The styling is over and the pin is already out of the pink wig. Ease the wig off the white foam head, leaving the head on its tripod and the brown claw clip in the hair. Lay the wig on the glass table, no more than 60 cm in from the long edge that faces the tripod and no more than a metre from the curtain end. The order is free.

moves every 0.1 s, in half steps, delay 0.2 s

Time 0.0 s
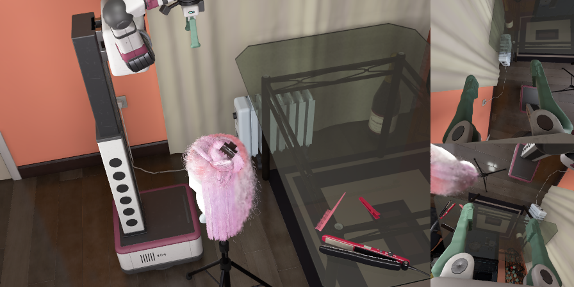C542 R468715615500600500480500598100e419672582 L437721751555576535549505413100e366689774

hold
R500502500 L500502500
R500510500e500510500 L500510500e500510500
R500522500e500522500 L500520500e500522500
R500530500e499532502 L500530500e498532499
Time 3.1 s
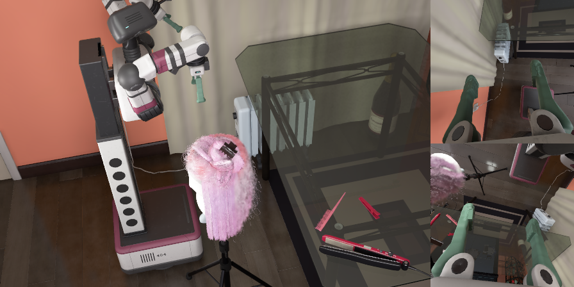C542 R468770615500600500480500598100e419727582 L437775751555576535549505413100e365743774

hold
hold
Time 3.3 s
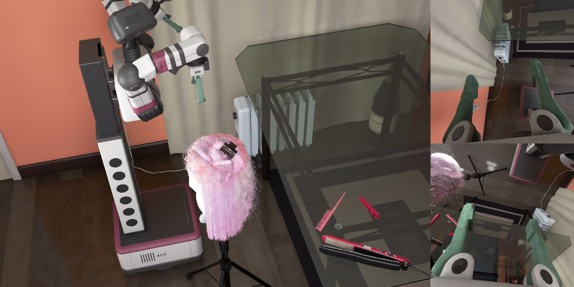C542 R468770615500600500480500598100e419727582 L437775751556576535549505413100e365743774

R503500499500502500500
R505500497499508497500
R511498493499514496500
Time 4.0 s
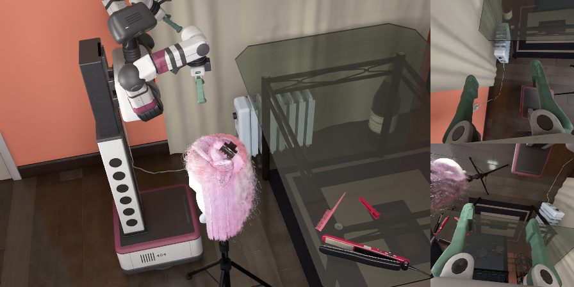C542 R470769614503600499492501600100e420727582 L437776751555576535549505413100e366743774

R536488468497556484500
R540486463497562482500
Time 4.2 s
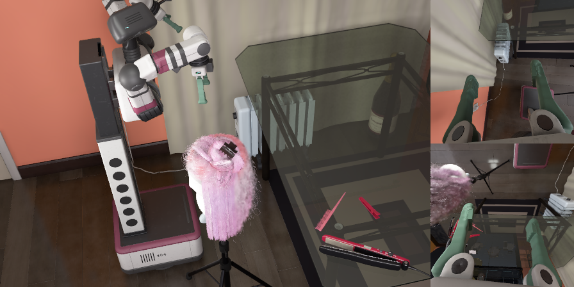C542 R473768611506600497507502600100e420727582 L437776751555576535549505413100e366743774

R544484458501568479500
R545482454501576477500
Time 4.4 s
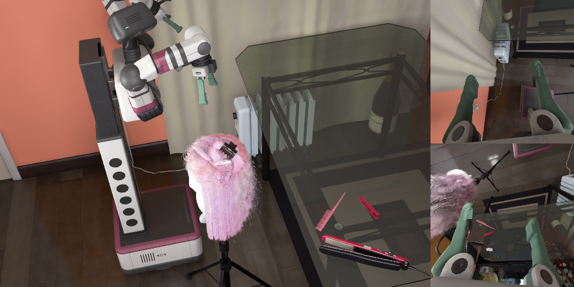C542 R479766607513599494534502594100e421727582 L437776751556576535549505413100e366743774

R545478447502582473500
R545476441504584470500
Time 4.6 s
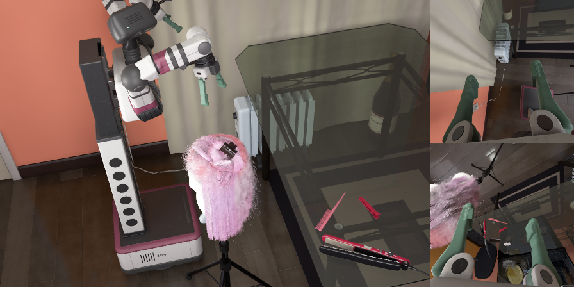C542 R482765603517598491552499585100e422727581 L437776751556576535549505413100e366743774

R542474436506588468500
R540472431507590465500
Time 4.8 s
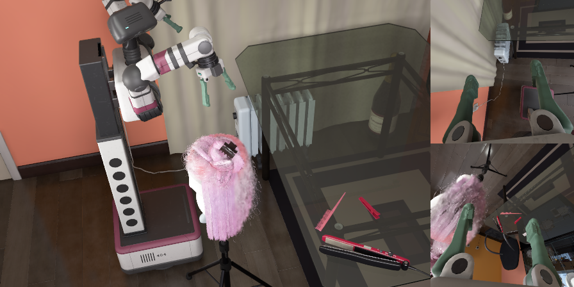C542 R489762596524596485581489558100e423727581 L437776751556576535549505413100e366744774

R536470428508592463500
R533470427511592459500
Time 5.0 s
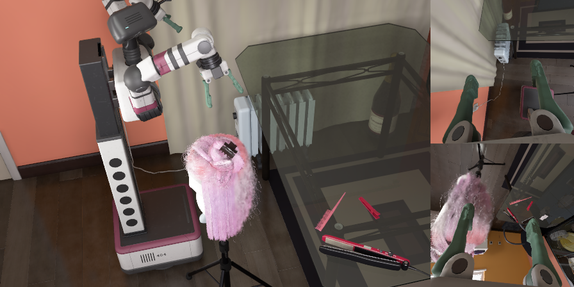C542 R493759588529593478593477527100e424728581 L437776751556576535549505413100e366744774

R528468423512592458500
R522468421513590456500
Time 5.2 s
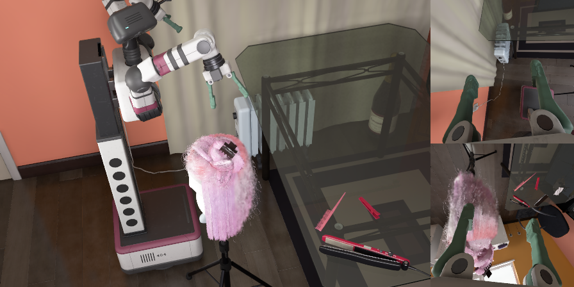C542 R497756580534590471592463492100e425728581 L437776751556576535549505413100e366744774

R516468421513588454500
R511468422512586451500
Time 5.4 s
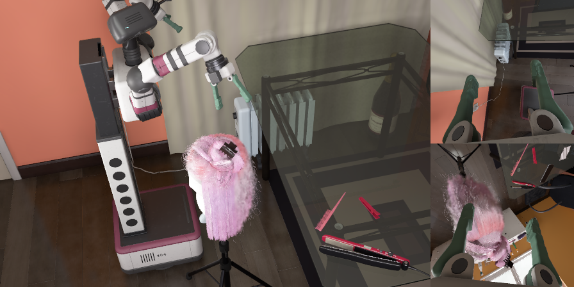C542 R500752572536586463577450459100e426728581 L437776751556576535549505413100e366744774

R506468424512582451500
R501468427512578451500
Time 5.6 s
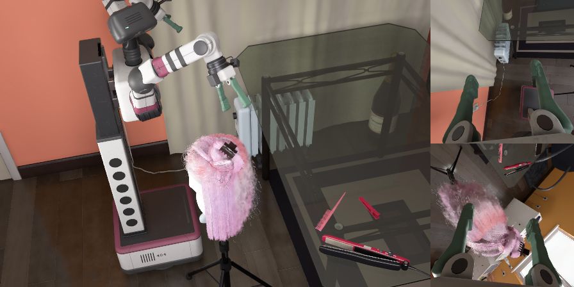C542 R502749563537581456549442435100e427729580 L437776751556576535548505413100e366744774

R495470431509574453500
R492472436509568454500
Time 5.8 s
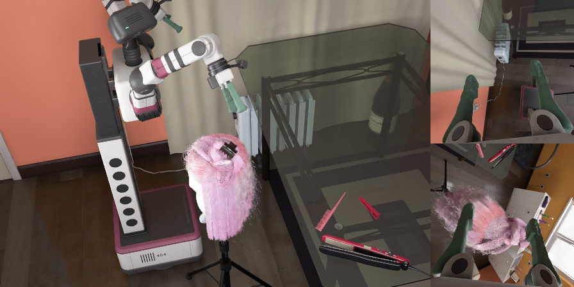C542 R502745554537577448515440421100e428729580 L437776751556576535548505413100e366744774

R488474439506560456500
R487478445506554458500
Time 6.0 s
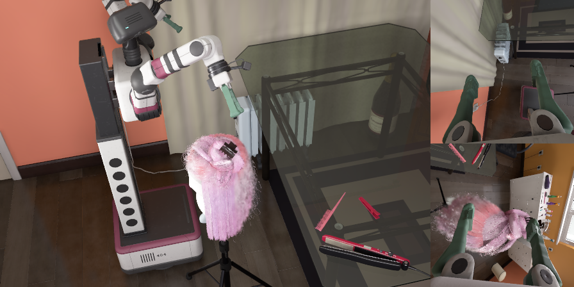C542 R502743548536574443490442419100e429729580 L437776751556576535548505413100e366744774

R487480451504550461500
R487482458502542467500
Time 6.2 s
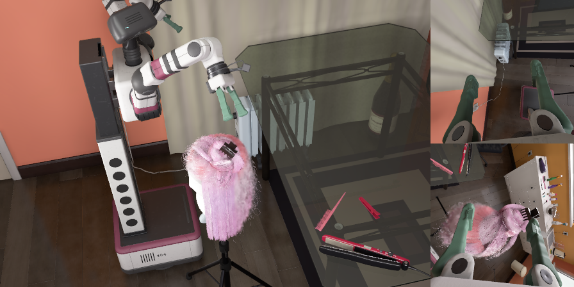C542 R501740542534570437462449423100e430730580 L437776751556576535549505413100e366744774

R488484467503534472500
R490488473501528477500
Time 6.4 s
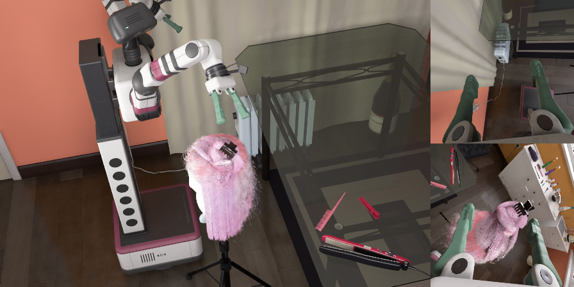C542 R499737535530566431436461434100e431730579 L437776751556576535549505413100e366743774

R492492480501522484500
R494494487500514487500
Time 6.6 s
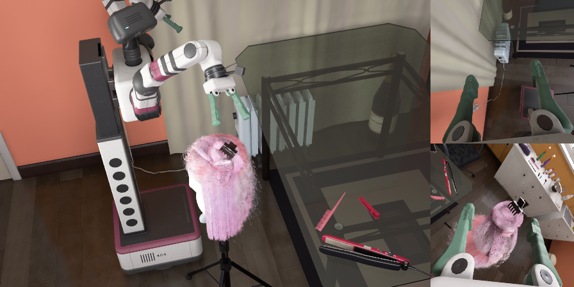C542 R498736531529564429425469442100e431730579 L437776751555576535549505413100e366743774

R496496494500508494500
hold
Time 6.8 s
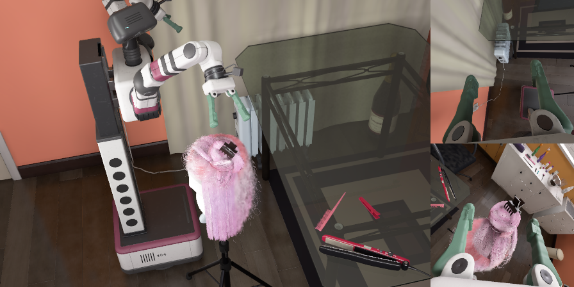C542 R497735529527563427420473447100e432730579 L437776751556576535549505413100e366743774

R500500500
hold
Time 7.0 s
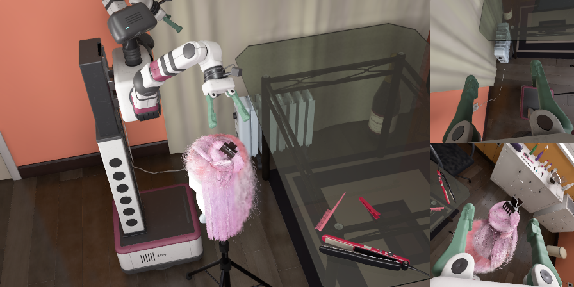C542 R496735529526562426417475450100e431730579 L437776751555576535549505413100e366743774

hold
R497510495499502502500
R495522490500506506500
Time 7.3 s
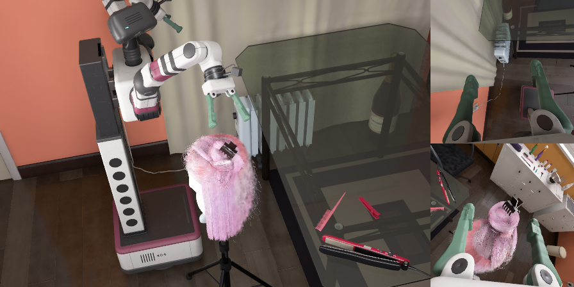C542 R496735529526562426417475450100e432730579 L437776751555576535549505413100e366743774

R490540480501510511500
R488556473501514515500
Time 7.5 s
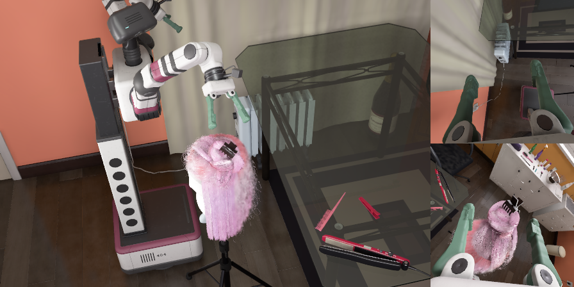C542 R496736528525562426417474451100e431730579 L437776751555576535549505413100e366743774

R486558472501514515500
R485554474500512513500
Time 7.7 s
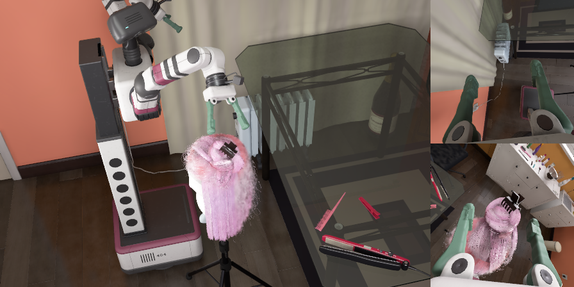C542 R495740526520563425416471453100e432732578 L437776751556576535549505413100e366743774

R488544479500506506500
R488536485501502503500
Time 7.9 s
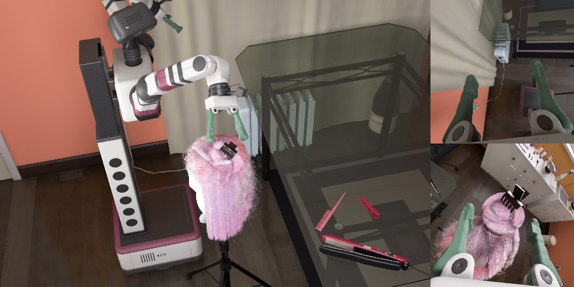C542 R493748522511565424416465459100e433734575 L437776751555576535549505413100e366743774

R490532486
R492530487
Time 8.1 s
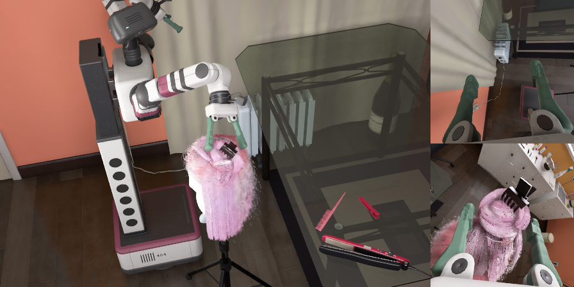C542 R492753520508565424416464460100e433737572 L437776751555576535549505413100e366743774

R496522492
R499514496
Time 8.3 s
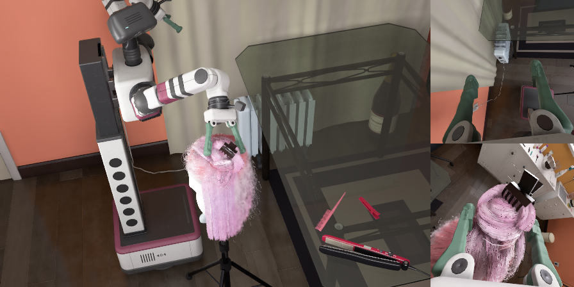C542 R491756518508565424416464460100e432740568 L437776751556576535549505413100e366743774

hold
R499500502
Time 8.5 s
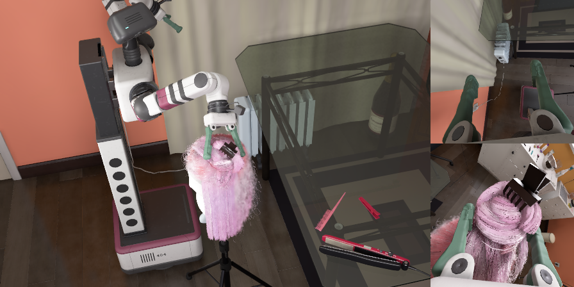C542 R491758518508565425416464460100e431744565 L437776751555576535548505413100e366744774

R499500502500500500460
R500500500500500500460
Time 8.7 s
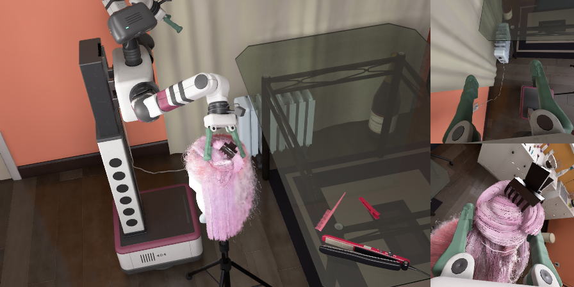C542 R491759517508565424416464460100e431745565 L437776751555576535549505413100e366743774

R500500500500500500460
hold
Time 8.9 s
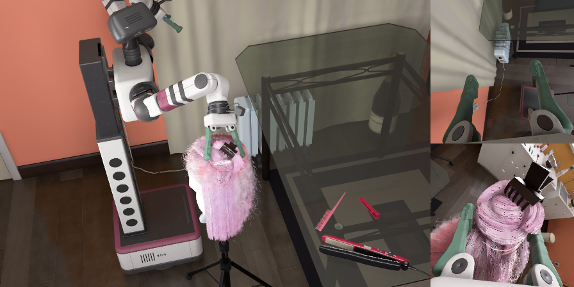C542 R491759518508565424416464460100e431745565 L437776751555576535549505413100e366743774

hold
R498500499500500500460
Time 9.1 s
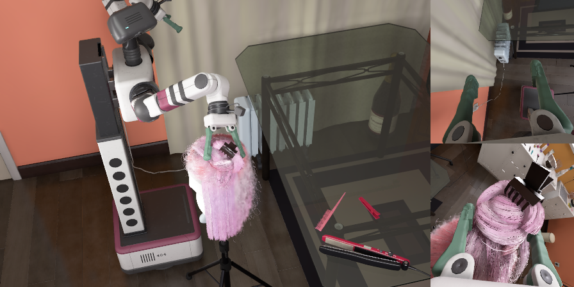C542 R491759518508565424416464460099e431745565 L437776751555576535549505413100e366743774

R500502500500500500460
R500500500500500500490
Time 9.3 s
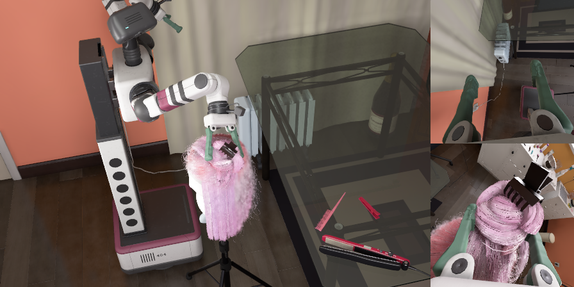C542 R491759517508565424416464460086e431745565 L437776751556576535549505413100e366743774

R499500502500500500490
R499500502500500500490
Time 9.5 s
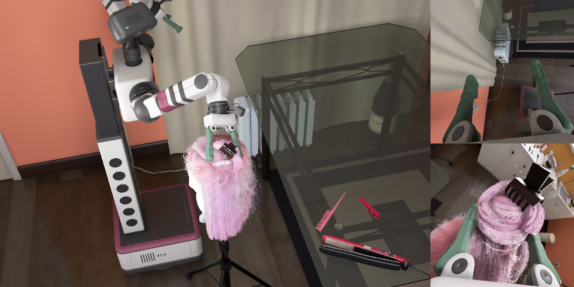C542 R491759517508565424416464460083e431745564 L437776751555576535549505413100e366743774

R500498500
R501492498
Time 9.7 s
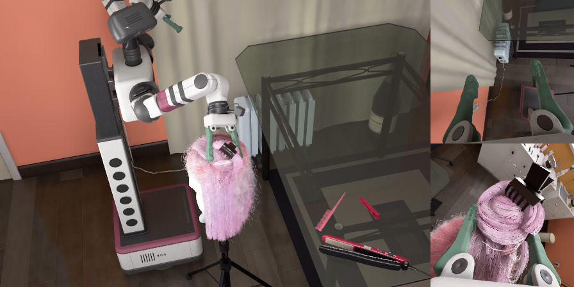C542 R491759517508565424416464460083e431745564 L437776751555576535549505413100e366743774

R499484497
R498482499
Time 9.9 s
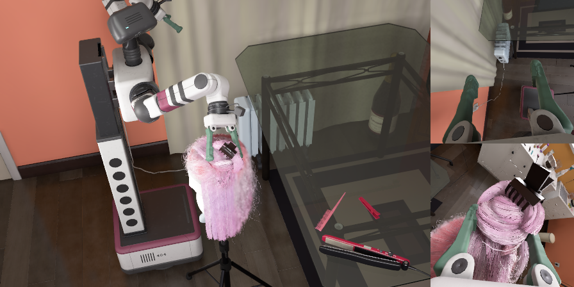C542 R491759517508565424416464460082e431745564 L437776751555576535549505413100e366743774

hold
hold
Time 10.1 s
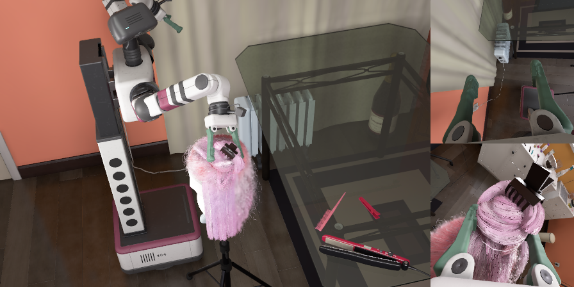C542 R492759516508565424416464460082e432744565 L438776750555576535549505413100e366744774

hold
hold
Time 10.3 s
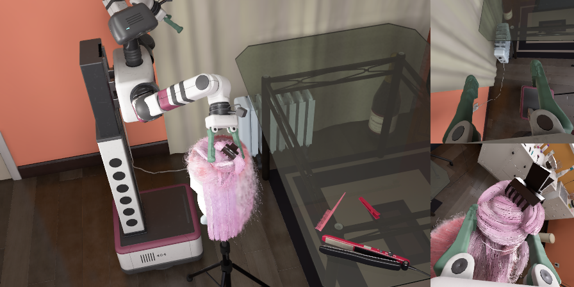C542 R492759516508565425416464460082e432743566 L438775750555576535549505413100e366744774

hold
R493502508
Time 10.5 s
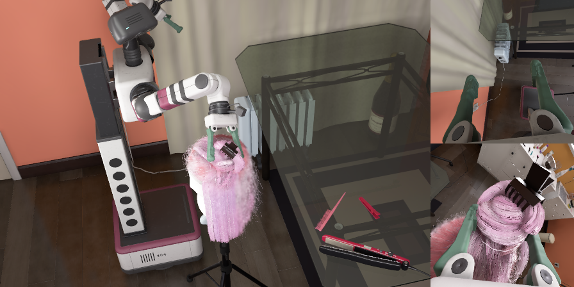C542 R491758516508565424416464460082e432743566 L438775750555576535549505413100e366743774

R492512512
R496514513
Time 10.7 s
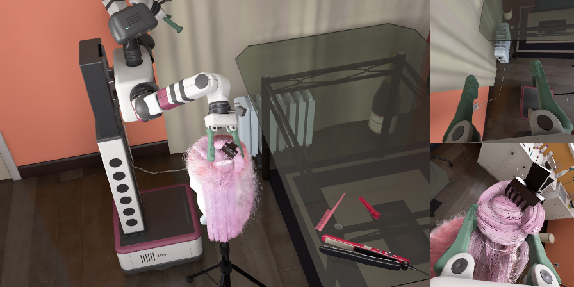C542 R491758516508565424416464460082e432743566 L438775750555576535549505413100e366743774

R501506509502500501500
R501454498497498497500
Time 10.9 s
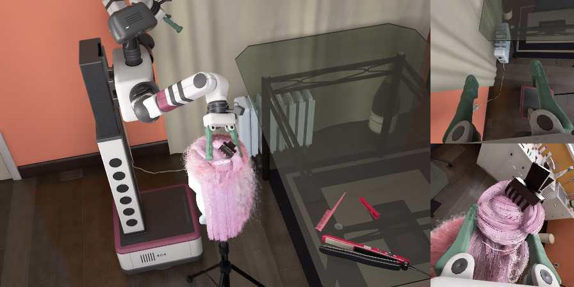C542 R491758517508564423416464461082e431745564 L438776751555576535549505413100e366743774

R494386492487494494500
R487344500484490491500
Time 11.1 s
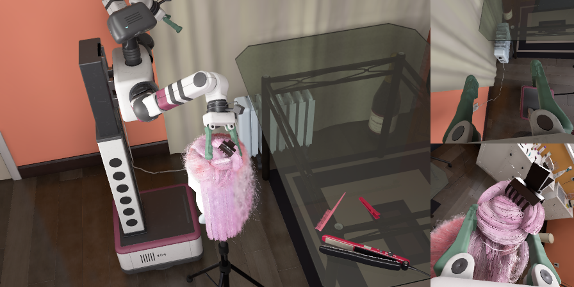C542 R490757517508564423416463461082e431745565 L437776751555576535549505413100e366743774

R485344506484490491500
R492396504487494494500
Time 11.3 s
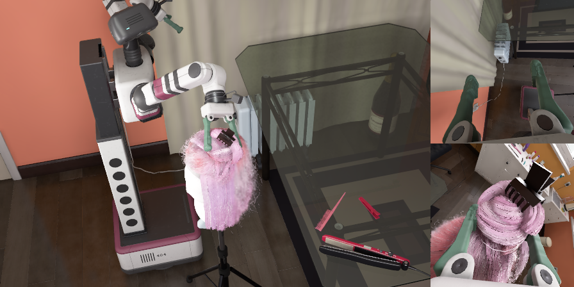C542 R490742514512558420415464461082e431737571 L438775750555575535549505413100e366744774

R503466499
R508502490
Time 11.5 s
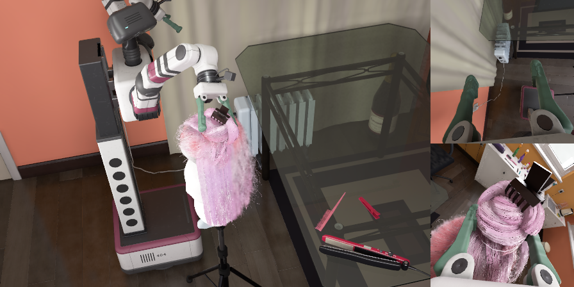C542 R488725516517553417415465460082e433731579 L437776752556575535549504413100e366743774

R505506491500500500500
hold
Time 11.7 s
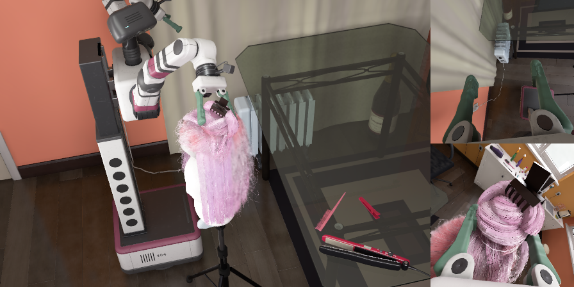C542 R488724516517552416415464460082e435730581 L437776751556576535549504413100e366744774

hold
hold
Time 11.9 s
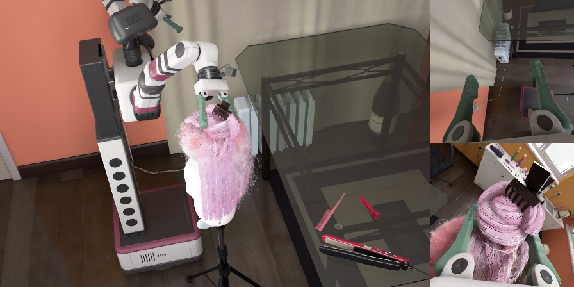C542 R489725514517552416416464460082e435730581 L438776750555576535549505413100e366743774

hold
hold
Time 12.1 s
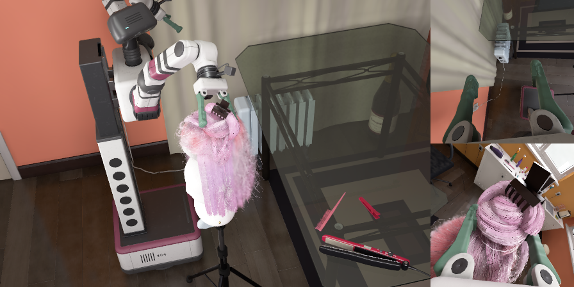C542 R489724515518551416415464460082e435730581 L437776751555576535549505413100e366743774

hold
hold
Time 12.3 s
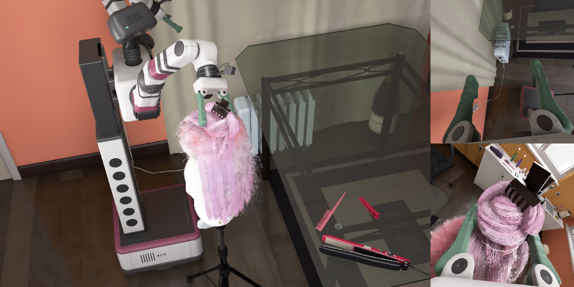C542 R489724515518552416415464460082e435730581 L437776751555576535549505413100e366743774

hold
hold
